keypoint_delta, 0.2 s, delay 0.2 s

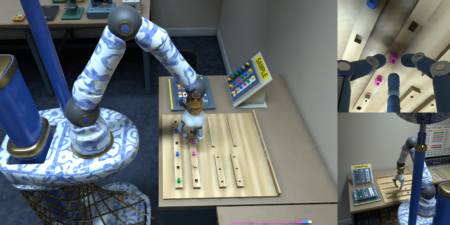R 90 896 753, 1 100 0, 100 -1 2, 26, tips 0 -21 146, 18 10 147, -18 11 147. Base. Camera 962, -1 71 70, 100 1 0

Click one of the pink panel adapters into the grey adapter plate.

R500522498505499500496499500t500500500i500500500m500500500 B500500500
